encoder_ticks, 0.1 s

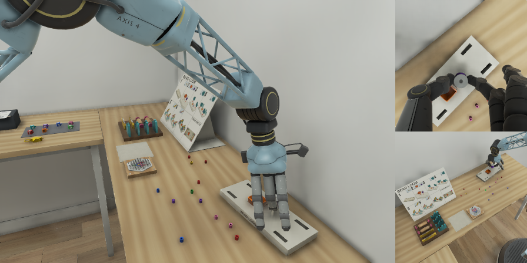R joints 42 48 32 86 134 -46 -25, 806 -346 83, 16 -23 -96, -82 -57 0, 24, tips 0 -25 175, 30 99 175, 0 22 177, -30 100 175. Torso joints 458. Base. Camera 283 -665 529, 56 73 -40, 80 -61 2
2530,2589,2409,3031,3567,1528,1760,24,0,-25,175,30,99,175,0,22,177,-30,100,175,458,0,0,2048

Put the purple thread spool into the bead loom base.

2525,2597,2403,3031,3560,1532,1766,9,0,-14,172,30,99,175,0,4,171,-30,99,175,458,0,0,2048
